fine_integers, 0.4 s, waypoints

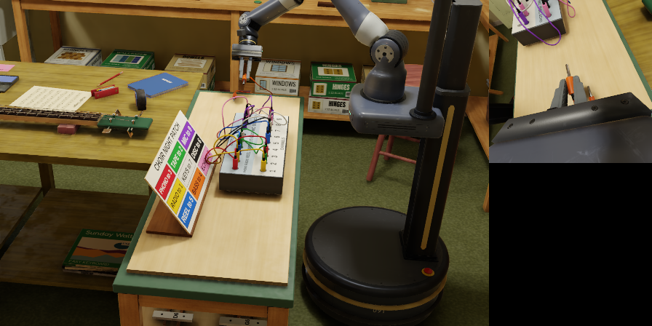R 566 -37 115, 0 73 -68, 100 3 3, 14. Base. Camera 362 2149 998, 8 -87 -49, -99 -10 2
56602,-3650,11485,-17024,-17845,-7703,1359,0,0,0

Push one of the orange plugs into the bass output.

56296,7049,20743,-16804,-19988,-7217,16,1,-1,-1
